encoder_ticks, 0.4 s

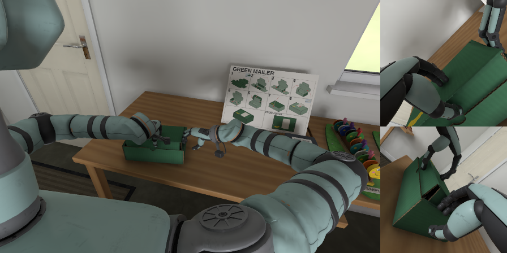R joints 71 71 -69 99 -49 29 108, 560 -138 839, 16 40 -90, 33 84 43, 30, tips 12 19 104, 18 61 105, 3 61 105. L joints 83 30 -67 108 65 -122 131, 548 -13 866, 26 1 -97, -96 -5 -26, 45, tips 13 -8 104, 18 -64 105, 3 -67 105. Torso joints 155. Base. Camera 10 -191 1323, 81 8 -58, 12 -99 3
2858,2852,1262,3178,1488,2377,3280,30,12,19,104,18,61,105,3,61,105,2996,2385,1289,3280,2784,660,3536,45,13,-8,104,18,-64,105,3,-67,105,155,0,0,2048

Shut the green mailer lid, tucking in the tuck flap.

2860,2850,1256,3179,1484,2373,3285,28,13,19,104,19,56,105,3,60,105,3002,2380,1308,3252,2898,669,3520,38,13,-13,104,18,-64,105,3,-64,105,155,0,0,2048
